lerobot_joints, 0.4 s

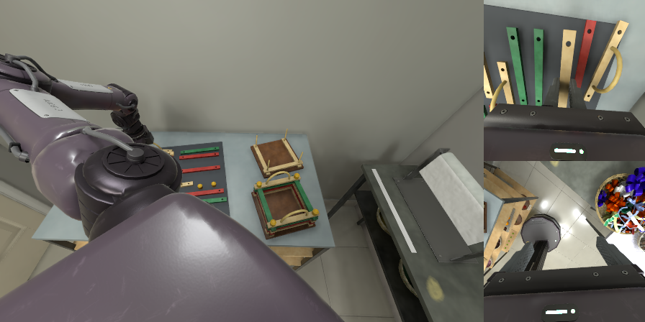R joints 1 138 13 118 -73 47 131, 379 -342 415, 0 0 -100, 0 -100 0, 110. L joints 64 110 -109 76 -49 18 31, 133 707 73, 1 0 -100, 50 87 1, 16. Torso joints 812. Base. Head 50 52. Camera 100 60 696, 40 47 -79, 77 -64 0
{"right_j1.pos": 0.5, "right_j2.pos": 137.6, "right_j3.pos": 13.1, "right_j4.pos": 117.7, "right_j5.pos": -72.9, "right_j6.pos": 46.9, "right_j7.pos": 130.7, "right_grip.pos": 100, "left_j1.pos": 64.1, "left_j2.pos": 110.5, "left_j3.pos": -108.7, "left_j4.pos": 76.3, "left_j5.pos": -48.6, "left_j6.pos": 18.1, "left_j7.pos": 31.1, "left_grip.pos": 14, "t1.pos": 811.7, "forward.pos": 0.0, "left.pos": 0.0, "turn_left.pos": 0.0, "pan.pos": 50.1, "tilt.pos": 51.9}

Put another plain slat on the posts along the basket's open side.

{"right_j1.pos": 0.6, "right_j2.pos": 137.8, "right_j3.pos": 13.2, "right_j4.pos": 117.6, "right_j5.pos": -73.0, "right_j6.pos": 47.1, "right_j7.pos": 130.7, "right_grip.pos": 100, "left_j1.pos": 63.9, "left_j2.pos": 106.9, "left_j3.pos": -93.8, "left_j4.pos": 82.2, "left_j5.pos": -61.8, "left_j6.pos": 11.2, "left_j7.pos": 39.7, "left_grip.pos": 0, "t1.pos": 810.7, "forward.pos": 0.1, "left.pos": 0.0, "turn_left.pos": 0.0, "pan.pos": 50.0, "tilt.pos": 51.9}
